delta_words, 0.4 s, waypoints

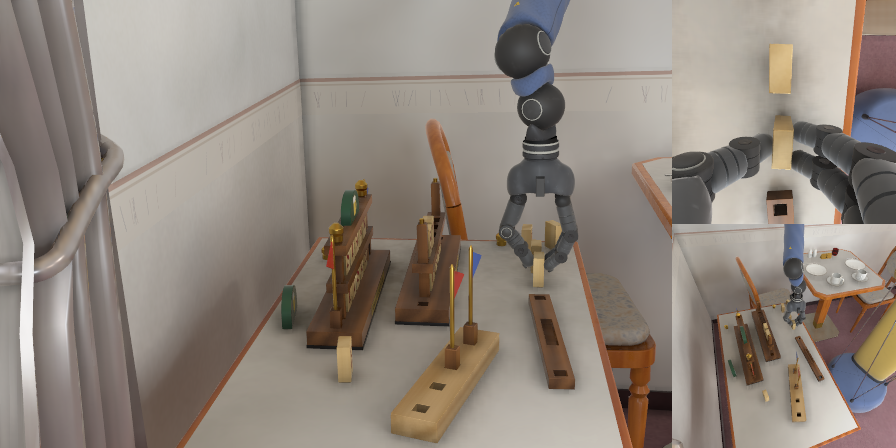R 334 489 1347, 2 100 0, 97 -2 -24, 14, tips 0 -20 176, 15 16 178, -15 16 178. Base. Camera 541, -1 29 96, 100 5 0

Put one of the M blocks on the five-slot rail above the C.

R left 3 up 14 away 1 close 14t500516493i500489496m500489496 B500500500
